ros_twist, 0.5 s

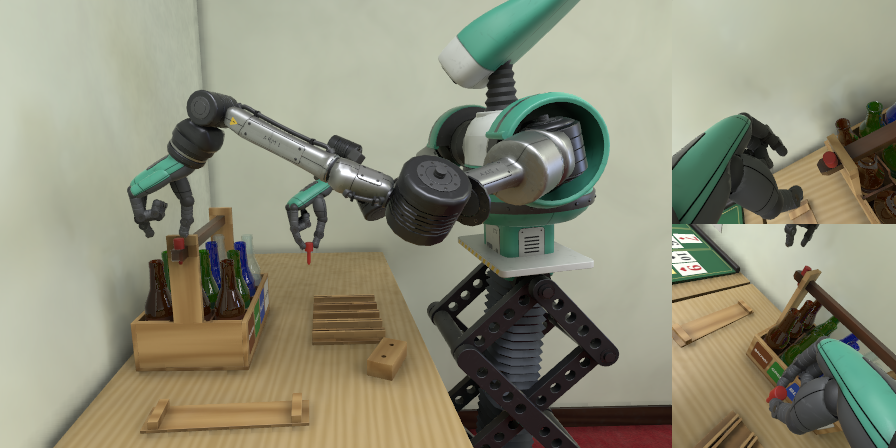R 450 48 1000, -6 16 -98, 94 35 0, 5, tips 15 33 124, 16 60 125, 7 45 62, -10 43 56, -22 42 51. L 680 234 1076, 0 -18 -98, -100 4 0, 25, tips 15 -19 124, 15 -75 126, 7 -44 74, -10 -40 66, -22 -40 59. Base. Camera 430 953 1238, -4 -98 -21, -100 4 -1

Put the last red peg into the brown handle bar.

right_twist: {linear: {x: 0.144, y: -0.125, z: 0.128}, angular: {x: 0.00, y: 0.00, z: -0.24}}
right_gripper: {position: 0.000}
right_thumb: {thumb_x: 0.000, thumb_y: 0.000, thumb_z: 0.000}
right_index: {index_x: 0.000, index_y: 0.000, index_z: 0.000}
right_middle: {middle_x: 0.000, middle_y: 0.000, middle_z: 0.000}
right_ring: {ring_x: 0.000, ring_y: 0.000, ring_z: 0.000}
right_little: {little_x: 0.000, little_y: 0.000, little_z: 0.000}
left_twist: {linear: {x: 0.000, y: 0.000, z: 0.000}, angular: {x: 0.00, y: 0.00, z: 0.00}}
left_gripper: {position: 0.025}
left_thumb: {thumb_x: 0.000, thumb_y: 0.000, thumb_z: 0.000}
left_index: {index_x: 0.000, index_y: 0.000, index_z: 0.000}
left_middle: {middle_x: 0.000, middle_y: 0.000, middle_z: 0.000}
left_ring: {ring_x: 0.000, ring_y: 0.000, ring_z: 0.000}
left_little: {little_x: 0.000, little_y: 0.000, little_z: 0.000}
cmd_vel: {linear: {x: 0.000, y: 0.000}, angular: {z: 0.000}}
